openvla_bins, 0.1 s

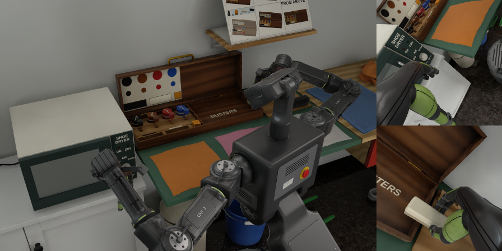R 340 -149 1907, 0 83 56, -41 -51 75, 29, tips 15 24 124, 24 67 125, 7 67 125, -10 42 56, -22 42 51. L -204 225 1324, 0 87 49, -11 49 -87, 96, tips 15 12 123, 21 -106 124, 4 -106 125, -13 -107 122, -28 -104 102. Base. Camera 1056, 0 -82 -57

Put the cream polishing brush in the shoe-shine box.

114 132 122 128 128 128 37 128 128 128 128 128 128 128 128 128 128 128 128 128 128 128 128 128 128 128 128 128 255 128 128 128 128 128 128 128 128 128 128 128 128 128 128 128 128 128 128
